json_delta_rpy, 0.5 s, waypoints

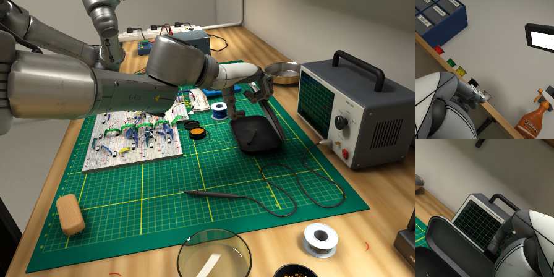R 753 -204 909, 38 6 -92, 91 14 38, 30, tips 14 19 122, 17 83 123, 7 47 80, -11 43 71. L 630 77 1205, 73 -68 10, -60 -71 -37, 104, tips 9 10 133, 25 -112 135, 6 -113 135, -11 -113 131. Camera 557 -792 1223, 12 84 -53, 98 -19 -8

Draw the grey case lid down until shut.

{"right": {"position": {"x": -26.4, "y": 11.0, "z": -64.0}, "rotation": {"roll": 0.6, "pitch": -3.9, "yaw": -0.2}, "thumb": {"thumb_x": 0.4, "thumb_y": 0.5, "thumb_z": 0.0}, "index": {"index_x": -0.2, "index_y": -0.2, "index_z": 0.9}, "middle": {"middle_x": 0.0, "middle_y": 0.0, "middle_z": 0.1}, "ring": {"ring_x": 0.0, "ring_y": 0.2, "ring_z": -0.5}}, "left": {"position": {"x": -0.1, "y": 0.5, "z": 0.1}}}
